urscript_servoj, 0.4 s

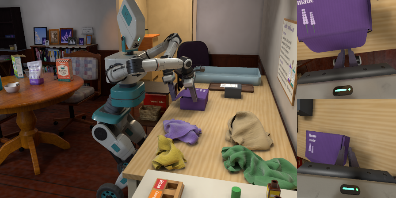R joints 117 45 -111 97 -65 63 48, 523 -146 82, 19 36 -92, 0 -93 -36, 15. L joints 120 4 -106 107 -76 71 97, 372 -40 39, 20 0 -98, -1 -100 0, 15. Torso joints 209. Base. Camera 722 -1744 609, -28 91 -31, 96 29 -3
servoj([2.0374, 0.7834, -1.9448, 1.6895, -1.1371, 1.1041, 0.8367]) # right
rq_move(225) # right
servoj([2.0993, 0.0731, -1.8523, 1.8656, -1.3191, 1.2440, 1.6982]) # left
rq_move(226) # left
set_torso([0.209])
set_base([0.000, 0.000, 0.0000])

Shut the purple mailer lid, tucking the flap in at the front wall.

servoj([2.0241, 0.7664, -1.9580, 1.6813, -1.1458, 1.1057, 0.8412]) # right
rq_move(226) # right
servoj([2.1147, 0.0915, -1.8167, 1.7474, -1.2672, 1.3125, 1.5703]) # left
set_base([0.000, 0.000, 0.0001])
